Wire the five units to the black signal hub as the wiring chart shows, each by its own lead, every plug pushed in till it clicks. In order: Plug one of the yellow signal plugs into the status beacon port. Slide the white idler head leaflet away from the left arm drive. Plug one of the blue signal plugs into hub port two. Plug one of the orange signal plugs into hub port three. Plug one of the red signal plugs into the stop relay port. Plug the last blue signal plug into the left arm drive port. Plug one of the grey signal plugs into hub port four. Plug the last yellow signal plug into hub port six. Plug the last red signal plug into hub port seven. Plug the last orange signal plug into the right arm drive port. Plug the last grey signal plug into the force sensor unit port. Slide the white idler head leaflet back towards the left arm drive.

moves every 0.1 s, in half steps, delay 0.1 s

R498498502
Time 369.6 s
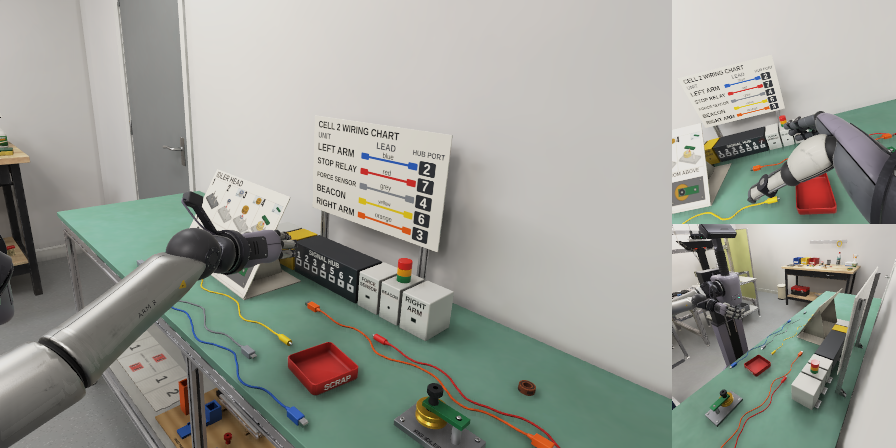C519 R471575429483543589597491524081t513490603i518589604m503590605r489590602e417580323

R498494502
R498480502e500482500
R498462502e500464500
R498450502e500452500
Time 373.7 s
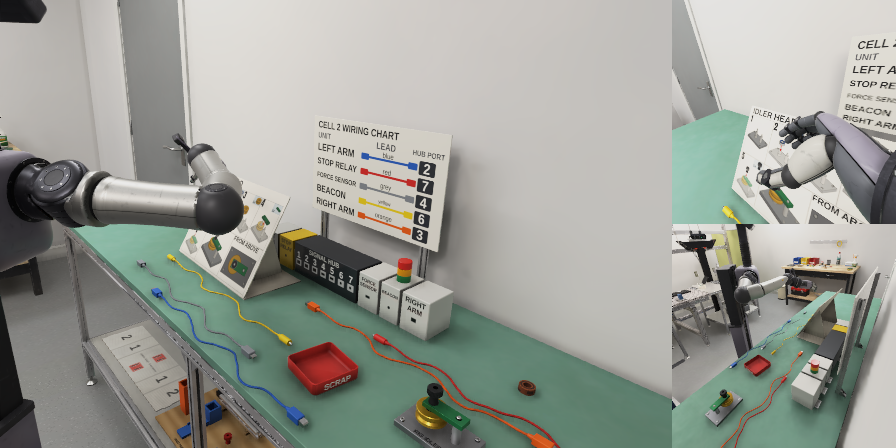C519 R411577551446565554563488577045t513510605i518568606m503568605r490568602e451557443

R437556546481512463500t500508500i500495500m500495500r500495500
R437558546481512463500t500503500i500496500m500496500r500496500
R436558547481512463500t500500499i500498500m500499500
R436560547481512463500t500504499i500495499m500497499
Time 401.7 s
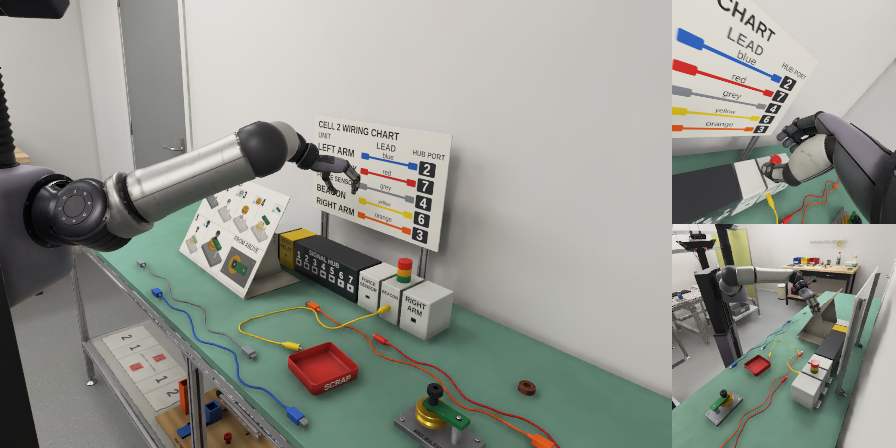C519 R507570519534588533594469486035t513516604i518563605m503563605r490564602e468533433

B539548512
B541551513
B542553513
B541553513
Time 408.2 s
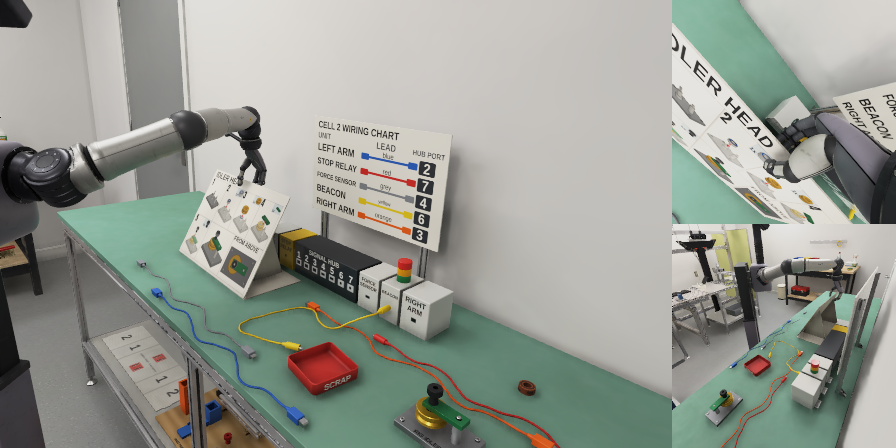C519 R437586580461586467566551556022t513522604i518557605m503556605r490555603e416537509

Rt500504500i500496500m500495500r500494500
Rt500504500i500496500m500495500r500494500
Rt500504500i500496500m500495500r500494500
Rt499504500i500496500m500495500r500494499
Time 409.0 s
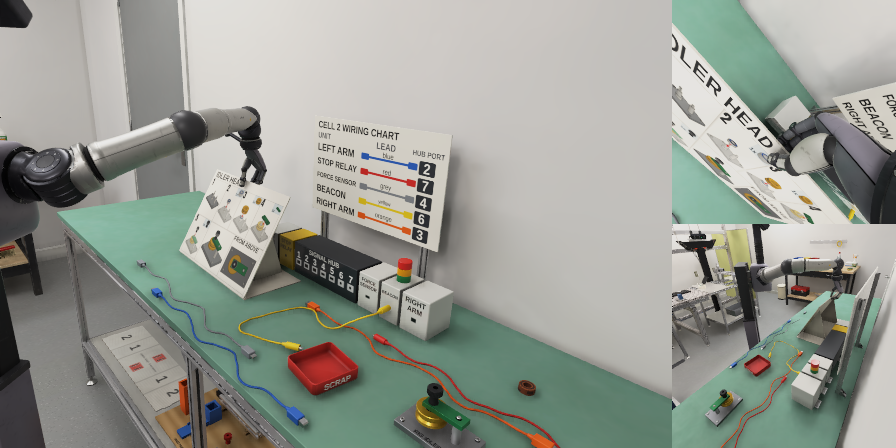C519 R437586581461586467566551556003t513531605i518548605m503544606r489544602e416537509

Rt500500499i500495500m500499499
Rt500499499i500495500
Rt501509497i499497499m500496498r500498499
Rt503523491i499491495m501492497r501497499
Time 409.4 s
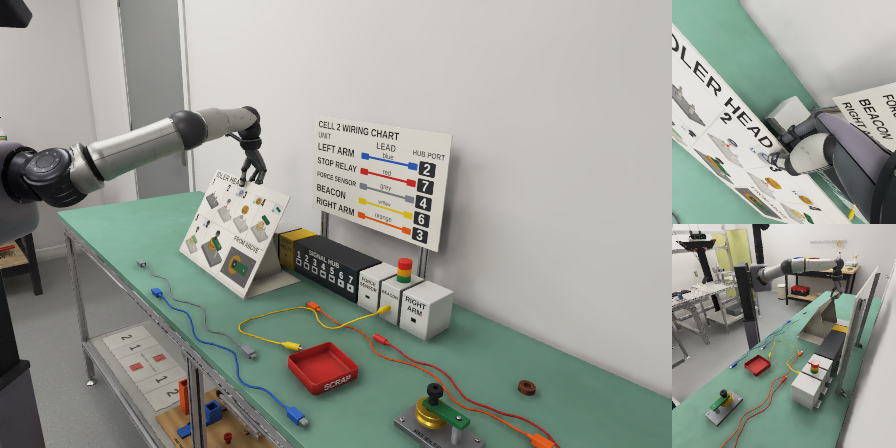C519 R437586581461586467566551556001t512530604i518544606m503544605r489545602e416537509

Rt505534483i499485491m501489495r501495498
Rt505535480i499483490m501488494
R498498498m501488493r501495497
hold
hold
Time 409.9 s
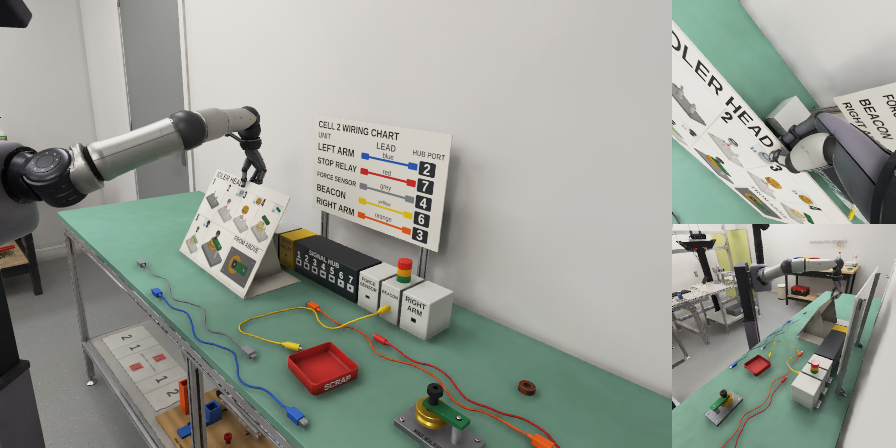C519 R437586580461586467566551556000t513534604i517543604m503544606r490544602e416537509

R495492497m501488493
R493486495
R491480494
R486476490
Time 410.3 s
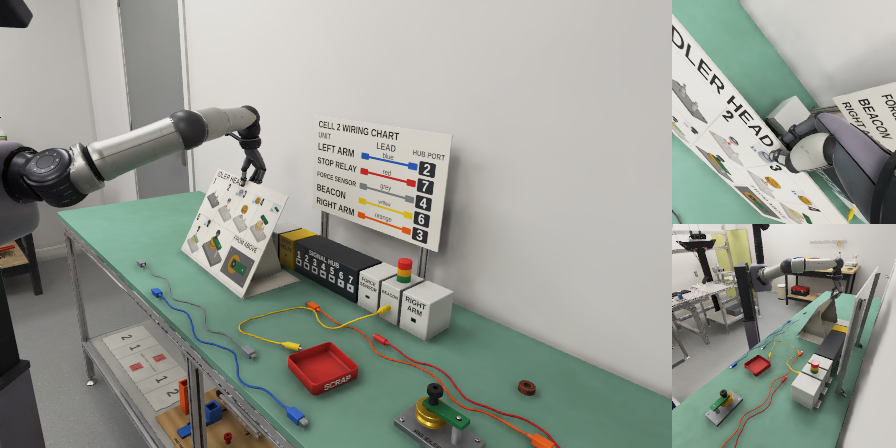C519 R436585580461586467566551556000t513534604i517544604m505544606r490544601e416537508

R477478486500498500500
R470482481m499487493r500497499
R465488476
R463494474
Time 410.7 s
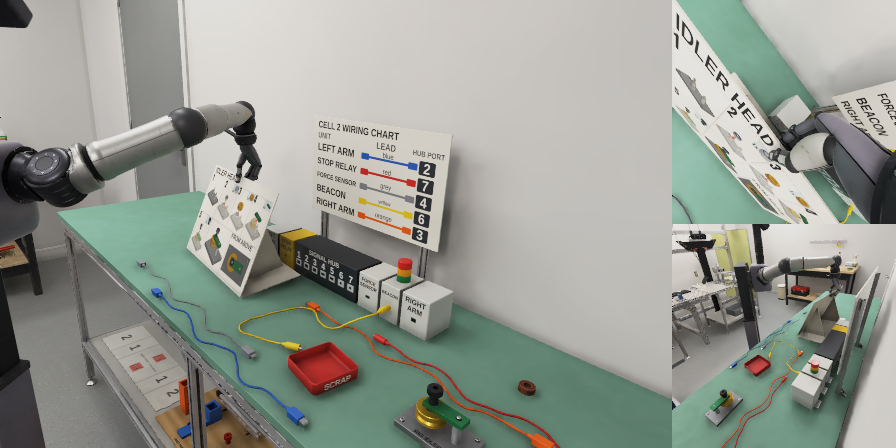C519 R432582577462586467565550557000t513534604i517544604m505543606r490543601e417535504

R462498473
R460500473498498500500
R461498475
R461496475
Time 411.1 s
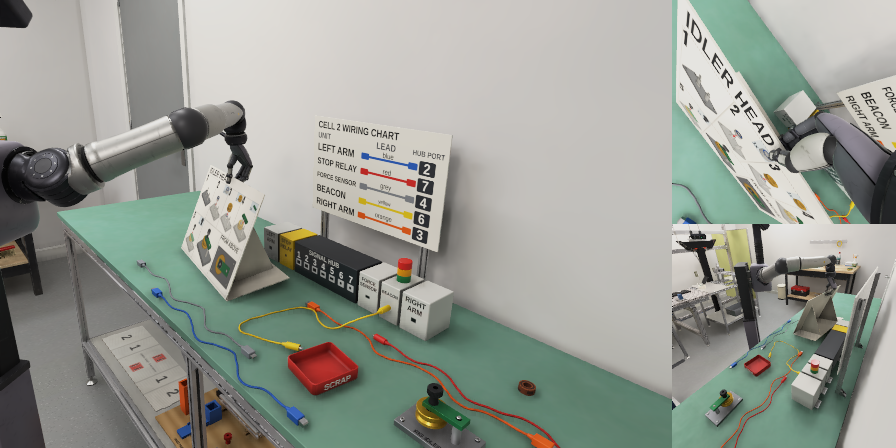C519 R426582573462586467565551557000t514534604i517544605m504543606r490542601e419535498

R461496475
R462498473
R463498474
R463498476500498500500
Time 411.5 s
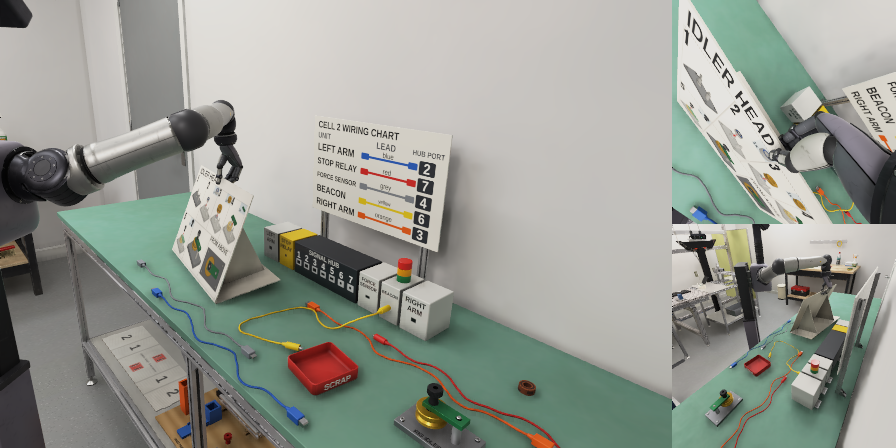C519 R419582568462586466565551557000t514534604i517544605m504543606r490542601e421536494

R470496479
R477498484t503533481e508512486
R486498490
hold
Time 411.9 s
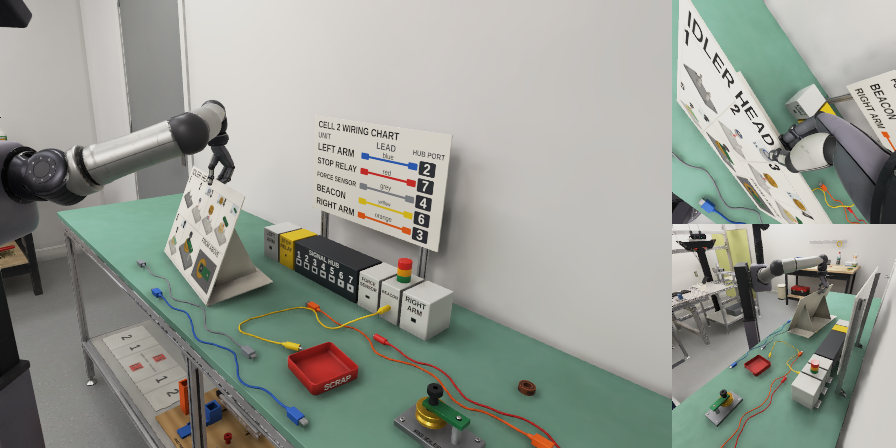C519 R415582566463586466564550558000t514534604i517544605m504543606r490542601e422537491

hold
hold
hold
hold
R496498499
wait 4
R496502501t502533481m500487492r500499500
R496506501
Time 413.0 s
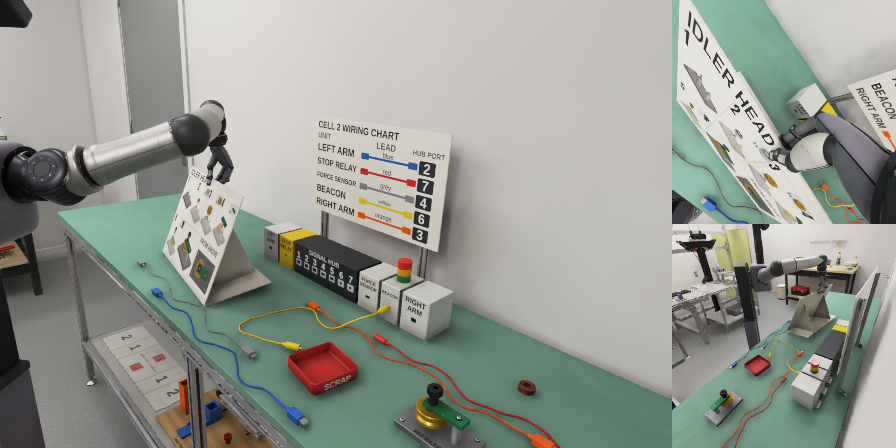C519 R415582565462586466564550558000t514534604i517544605m504543606r490542601e422537491

R498510498
R498512498
R498496498
hold
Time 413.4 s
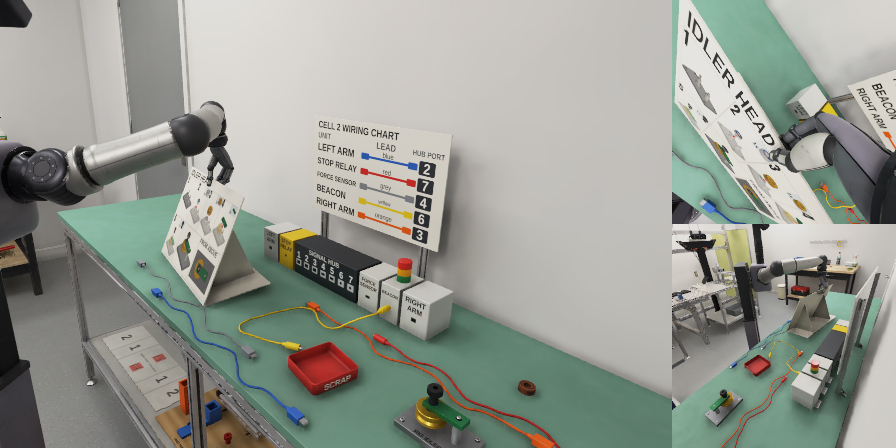C519 R415583566463587467564550558000t513534604i517544604m504543605r490542601e422537491

hold
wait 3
R498498498t500520491i500490495m500493496
Rt500502500i500499500m500499500r500499500
Rt500499500i500501500m500501500r500501500
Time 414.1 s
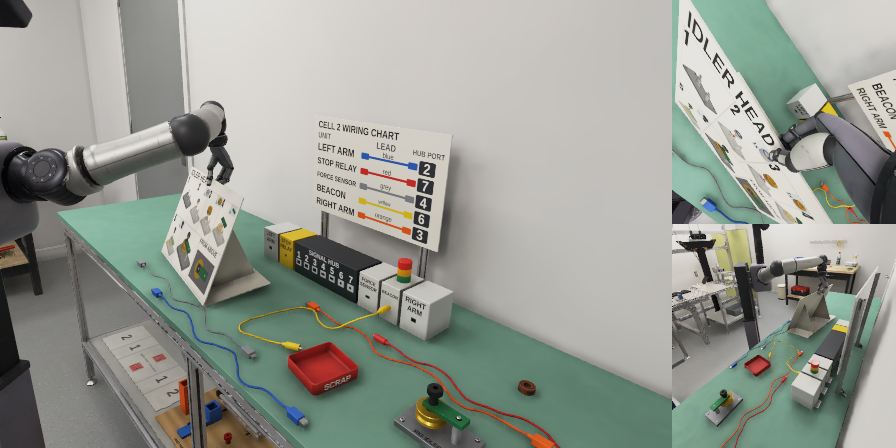C519 R415583566462586466564551558000t513533605i517545605m503543606r490542601e422537491

Rt500498500i500502500m500503500r500503500
Rt500497499i500503499m500504499r500505500
Rt500493499i500507500m500509500r500508500
Rt500488500i500515500m501513500r500511500
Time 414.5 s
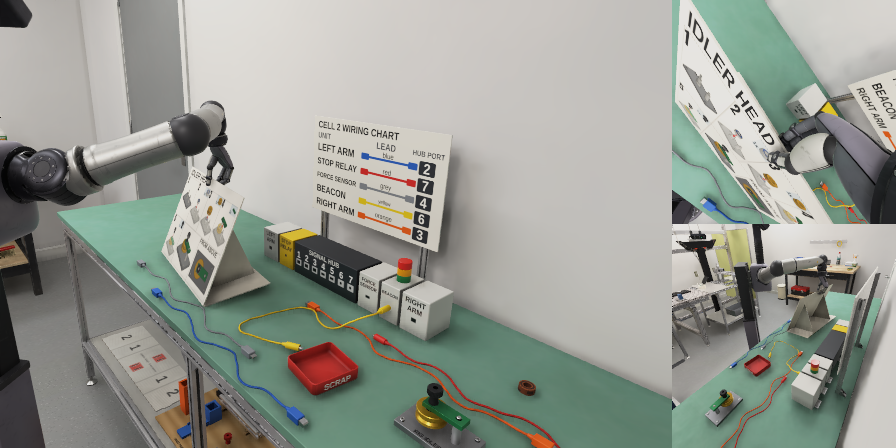C519 R415583566462586466564551558007t513530604i517549604m503548605r490547601e422537491

Ri500516500m500511500
Ri500514500r500509501
Ri500503500m500502500r500506501
R498496500i500495501r500505500
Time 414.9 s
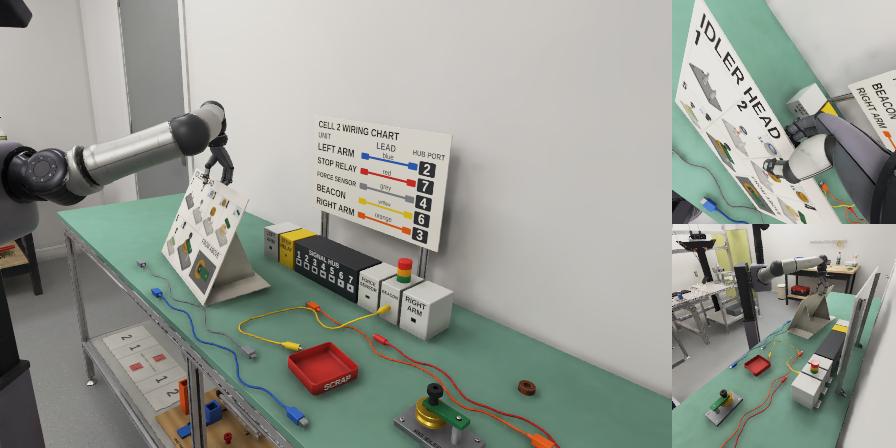C519 R415583566462586466564551558030t513520605i517566605m503560605r490558602e422537491

R500490502r500502500
R503480506t499500500r500499500
R508468509r500499500
R510456512i501497500
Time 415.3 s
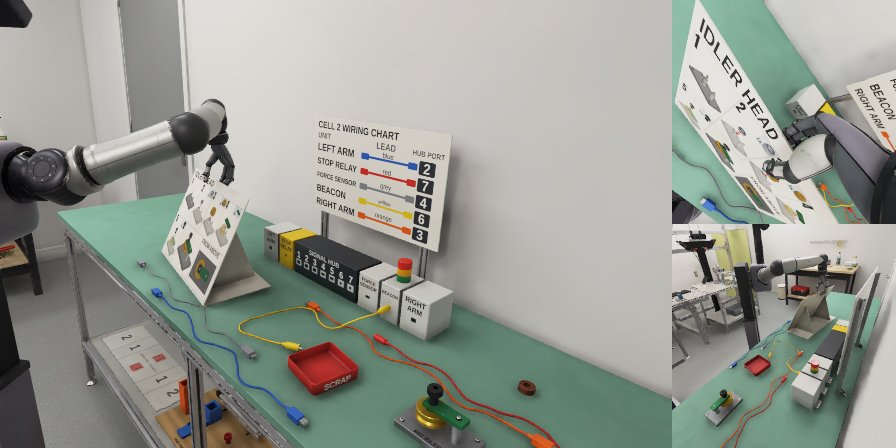C519 R415581566462586466564551558028t513519605i517561606m503559606r490560602e422537491

R513446514i501497499
R513446514
R510454510
R505468507i500501500
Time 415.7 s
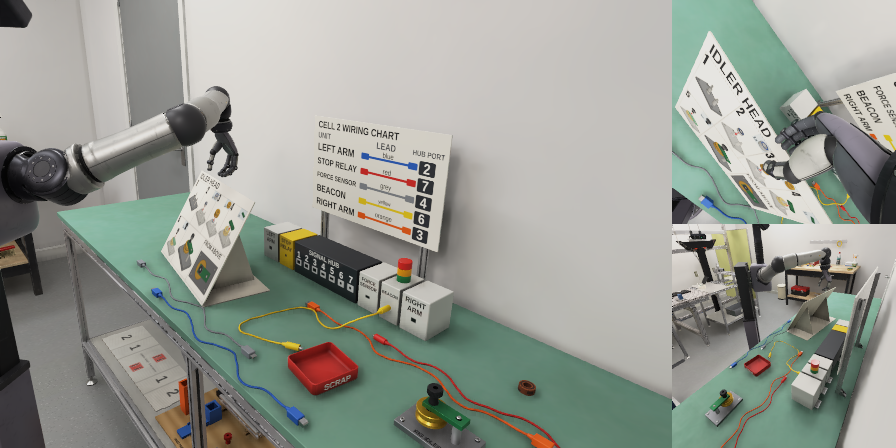C519 R418571569462586466564551558026t512520605i518557605m504559606r490559602e419532495

hold
hold
hold
R497498505504500497500t500497500i500504500m500503500r500503500
R494500511509502492500t500496500i500505500m500504500r500504500
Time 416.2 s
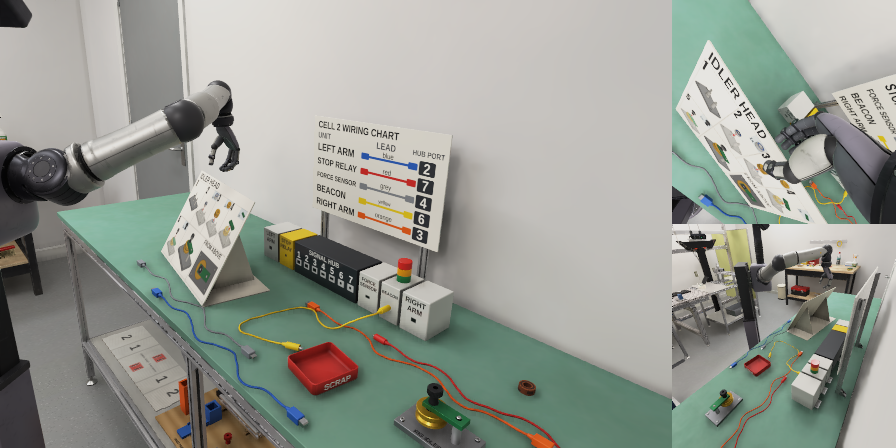C519 R419569570463586466564550558028t512519605i518559605m504560606r489560602e418531496

R488500523518502486500r500504500
R482502534525504481500
R480502543530506476500
R478504547534506473500e503504495
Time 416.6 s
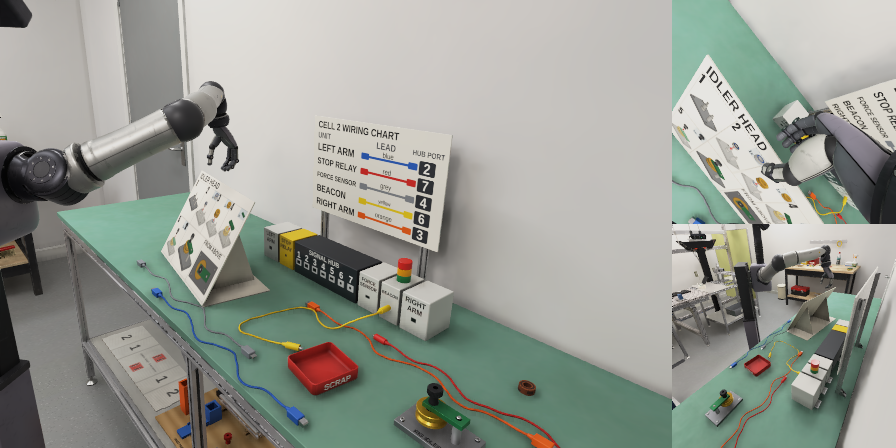C519 R417570575471593479570535562035t512516605i518563605m503563606r489564602e418530495

R478504547536506473500e502502498
R479504549538506475500e500500500
R479504549538506475500e496496503
R477506549538506475500e496496509
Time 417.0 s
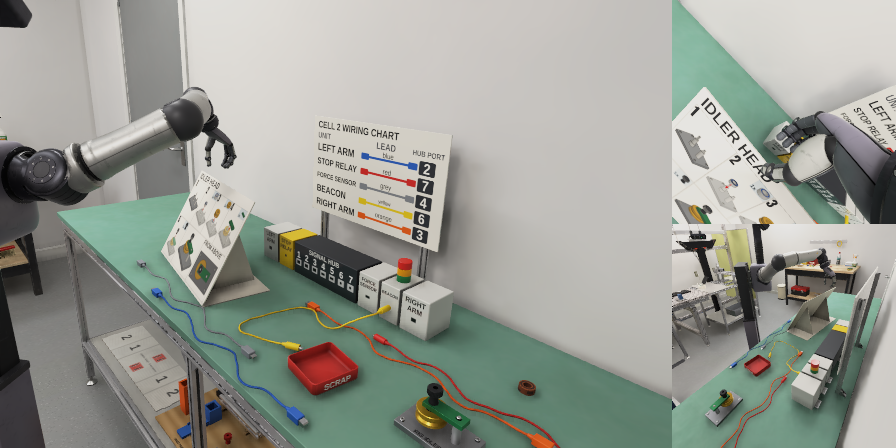C519 R414571585487599501576509564035t512516605i518563605m503563606r489564602e418530495

R477506549536506475500
R477506549536506475500
R476506547536506475500
R476506545536506475500
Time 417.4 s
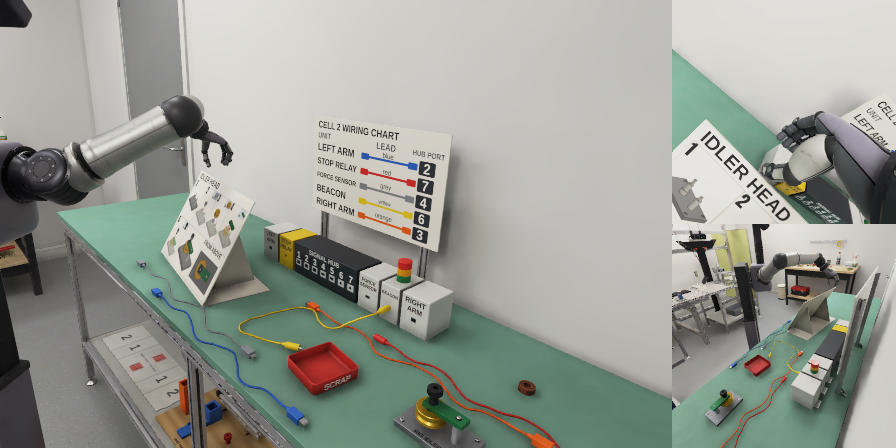C519 R411572594503597523578484560035t512516605i518563605m503563606r489564602e416528498

R479504539533506480500
R483502528526506485500
R492498510512506498500
R499494492498506509500
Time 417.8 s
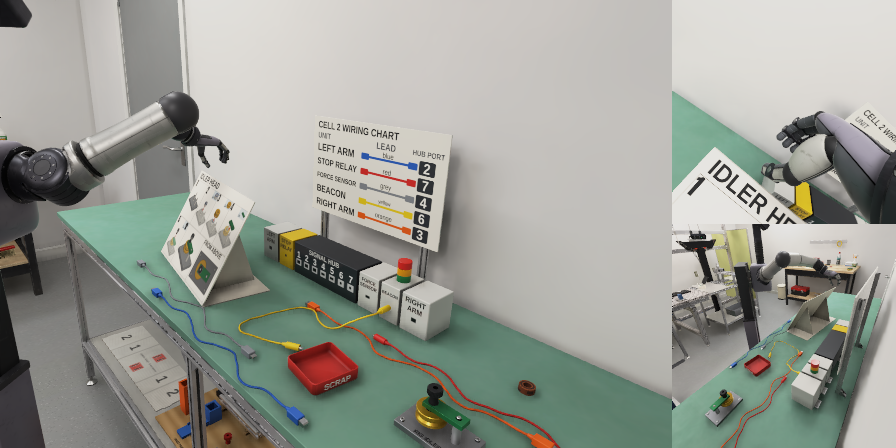C519 R409573601513592537578467553035t512516605i518563605m503563606r489564602e414527502

R505490481483504517500
R509490472472502524500
R509488470467500529500
R508490468465498529500
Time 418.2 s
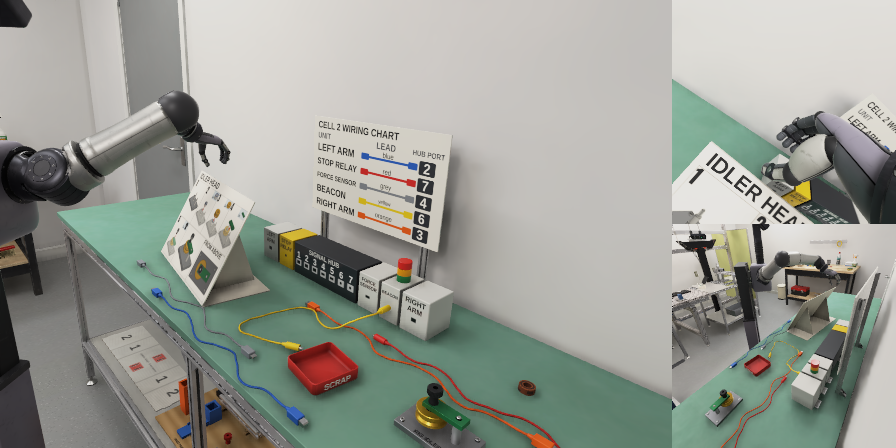C519 R410572596502597524582485555035t512516605i518563605m503563606r489564602e414526500

R509490470465498529500
R511492470465498529500
R509492470465498529500e501508508
R509494470465498529500
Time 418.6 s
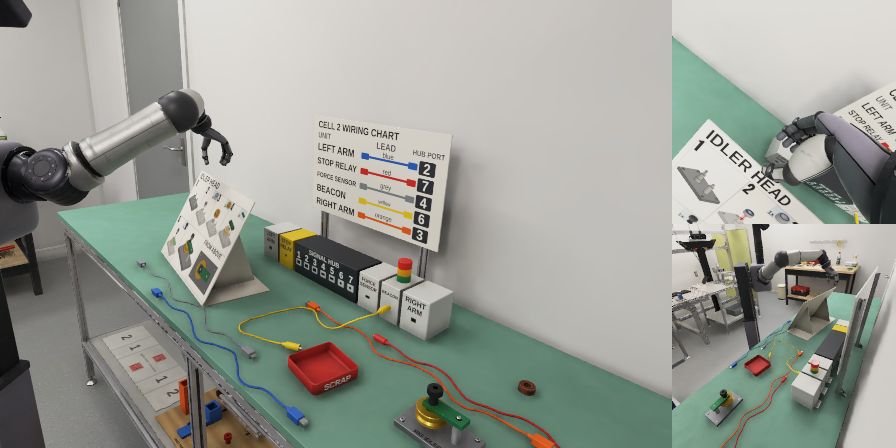C519 R411571590483599503582512556035t512516605i518563605m503563606r489564602e415527500

R511496470465498529500
R511494470465498529500
R509494472469498528500
R505494473472498524500
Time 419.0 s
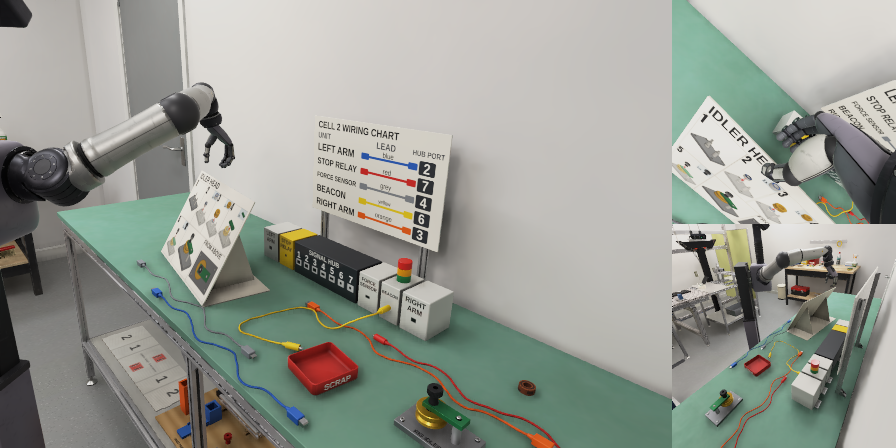C519 R413570585468594485577535553035t512516605i518563605m503563606r489564602e414527503

R504496479477500519500
R501496486484500513500
R500498492
R499498496
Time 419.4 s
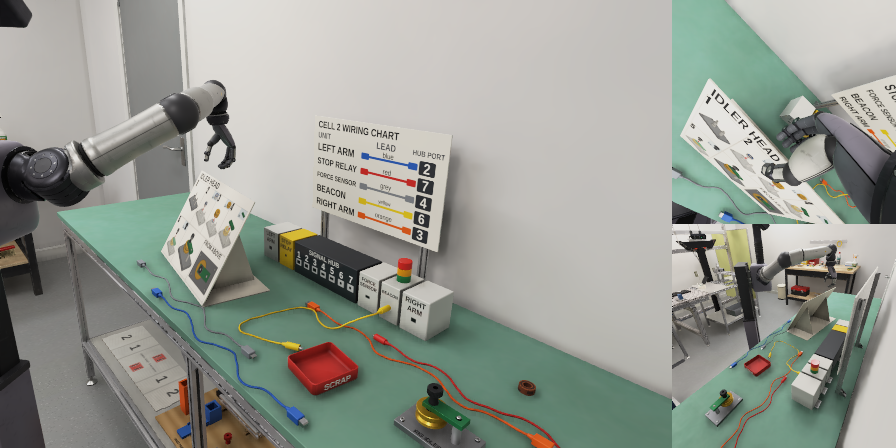C519 R414569581457586473572551547035t512516605i518563605m503563606r489564602e413528506

hold
hold
hold
R499508506
R501518516
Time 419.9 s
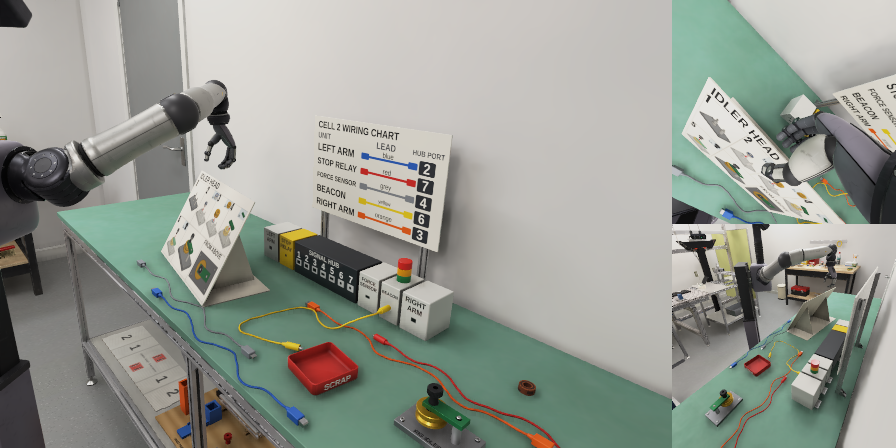C519 R414569581457586473572551547035t512516605i518563605m503563606r489564602e413528506

R501534526498500498500
R500542533
R495544525
R492540514
